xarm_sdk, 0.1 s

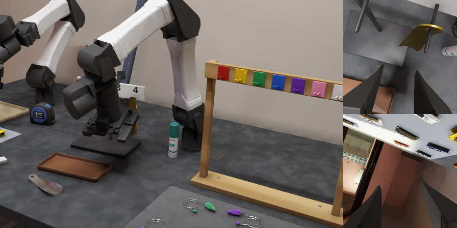R 354 -295 131, 92 5 -40, -26 82 -50, 75. L 242 180 81, -36 -13 -92, -27 96 -3, 61. Camera 1072 815 508, -81 -47 -34, -52 85 5
right.set_servo_cartesian([353.7, -295.0, 131.0, -128.2, 50.2, -118.1])
right.set_gripper_position(850)
left.set_servo_cartesian([242.2, 179.7, 81.5, -178.4, -22.3, -165.1])
left.set_gripper_position(691)

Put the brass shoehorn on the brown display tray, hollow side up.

left.set_servo_cartesian([230.6, 180.2, 76.8, -179.3, -24.2, -165.9])
